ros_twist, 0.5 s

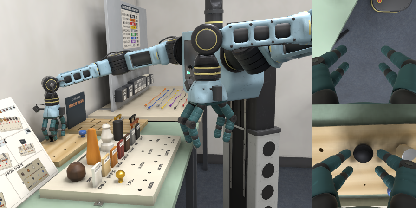R 570 -435 851, 0 0 -100, -60 -80 0, 45, tips 19 -30 131, 19 30 131, -19 30 131, -19 -30 131. L 303 361 1013, 0 0 -100, -100 0 0, 60, tips 18 38 131, 19 -38 131, -19 -38 131, -19 38 131. Base. Camera 688 984 1238, -38 -91 -19, -92 39 -4

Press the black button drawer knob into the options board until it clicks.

right_twist: {linear: {x: 0.000, y: 0.000, z: 0.000}, angular: {x: 0.00, y: 0.00, z: 0.00}}
right_gripper: {position: 0.030}
right_thumb: {thumb_x: -0.001, thumb_y: 0.013, thumb_z: 0.000}
right_index: {index_x: 0.000, index_y: -0.013, index_z: 0.000}
right_middle: {middle_x: 0.000, middle_y: -0.019, middle_z: 0.000}
right_ring: {ring_x: 0.000, ring_y: 0.019, ring_z: 0.000}
left_twist: {linear: {x: 0.000, y: 0.000, z: 0.000}, angular: {x: 0.00, y: 0.00, z: 0.00}}
left_gripper: {position: 0.060}
left_thumb: {thumb_x: 0.000, thumb_y: 0.000, thumb_z: 0.000}
left_index: {index_x: 0.000, index_y: 0.000, index_z: 0.000}
left_middle: {middle_x: 0.000, middle_y: 0.000, middle_z: 0.000}
left_ring: {ring_x: 0.000, ring_y: 0.000, ring_z: 0.000}
cmd_vel: {linear: {x: 0.000, y: 0.000}, angular: {z: 0.000}}
